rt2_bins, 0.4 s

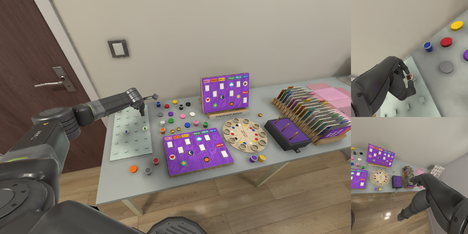R 365 -318 583, 0 0 -100, 100 0 0, 96, tips 15 -12 123, 21 106 124, 4 106 125, -13 107 122, -28 104 102. L 588 435 31, -2 -1 -100, -85 -53 2, 10, tips 17 -29 106, 18 -64 108, 7 -43 71, -10 -41 63, -22 -40 57. Base. Head 20 46. Camera 75 28 644, 64 24 -73, 35 -94 -1

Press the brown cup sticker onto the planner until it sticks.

0 128 128 128 128 128 128 0 128 128 128 128 128 128 128 128 128 128 128 128 128 128 128 125 87 137 128 128 128 230 128 128 128 128 128 128 128 128 129 128 128 129 128 128 129 128 128 128 128 128
